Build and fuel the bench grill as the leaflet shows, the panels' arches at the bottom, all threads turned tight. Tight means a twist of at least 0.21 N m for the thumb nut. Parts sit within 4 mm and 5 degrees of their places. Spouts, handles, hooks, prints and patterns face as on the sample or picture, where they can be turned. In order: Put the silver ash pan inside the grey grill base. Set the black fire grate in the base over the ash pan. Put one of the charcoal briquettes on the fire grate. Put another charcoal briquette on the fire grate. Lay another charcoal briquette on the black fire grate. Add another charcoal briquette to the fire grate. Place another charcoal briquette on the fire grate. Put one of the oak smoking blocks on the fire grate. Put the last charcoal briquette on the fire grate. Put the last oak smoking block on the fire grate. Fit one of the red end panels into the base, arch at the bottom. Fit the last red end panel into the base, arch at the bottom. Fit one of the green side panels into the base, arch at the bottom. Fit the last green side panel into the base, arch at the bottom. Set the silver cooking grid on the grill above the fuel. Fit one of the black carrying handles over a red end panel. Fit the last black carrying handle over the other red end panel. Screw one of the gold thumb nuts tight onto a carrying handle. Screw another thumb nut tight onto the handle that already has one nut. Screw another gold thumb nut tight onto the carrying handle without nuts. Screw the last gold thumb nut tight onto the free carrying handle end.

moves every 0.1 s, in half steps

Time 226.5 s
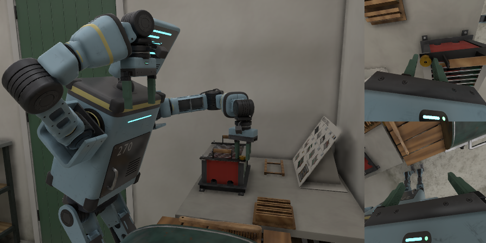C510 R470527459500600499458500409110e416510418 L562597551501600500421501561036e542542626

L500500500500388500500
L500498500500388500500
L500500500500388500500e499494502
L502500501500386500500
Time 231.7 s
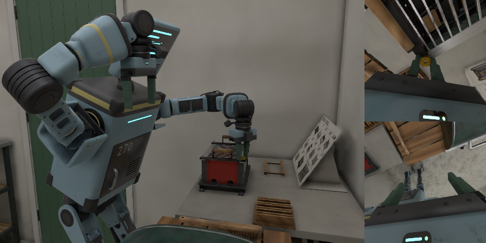C510 R470527459500600499458500409110e416510418 L562597551500600500590500544025e542545626

hold
L500500500500486500511
L500500500500464500500
L500500500500432500500e499492502
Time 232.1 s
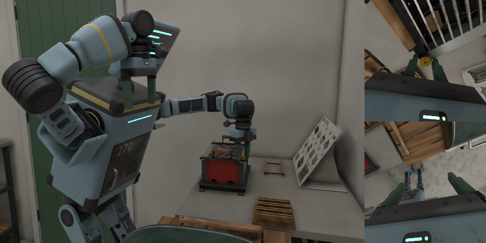C510 R470527459500600499458500409110e416510418 L562597551500600500586500551036e542545626

L500500500500404500500
L500500500500390500500
L500500500500388500500e499496502
L500500500500386500500
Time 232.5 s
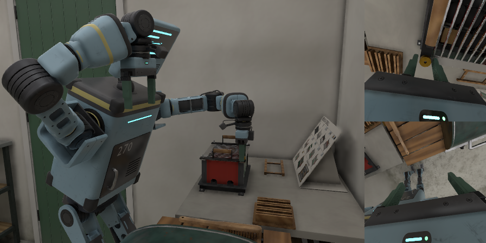C510 R470527459501600499458500409110e416510418 L562597551500600500523500597036e542544626

L500500500500388500500
L500500500500388500500e500494496
L500500500500388500500
L500498500500386500500
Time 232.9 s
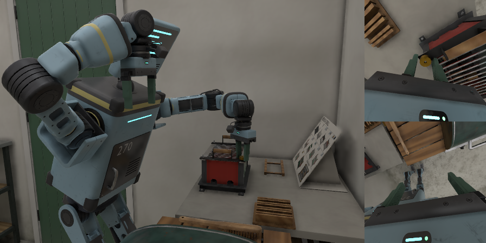C510 R470527459501600499458500409110e416510418 L562597551501600499444501583036e542543626

L500502500500388500500e500496500
L502500501500388500500
L500500500500386500500e500490496
L500500500500386500500
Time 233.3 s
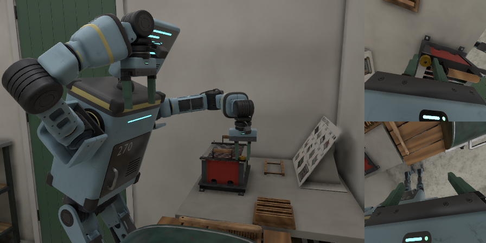C510 R470527459500600499458500409110e416510418 L562598551501600500401501513036e542542626

L500498500500388500500
L500500500499388502500e499496502
L500500500499388502500
L500500500500388500500
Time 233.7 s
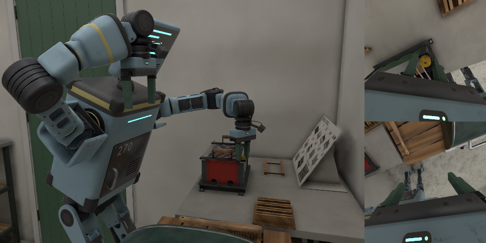C510 R470527459501600499458500409110e416510418 L562597551500600499423500436036e542541626

L500500500500388500500e499490497
L500500500500388500500
L500500500500386500500
L499502502500388500500e500496500
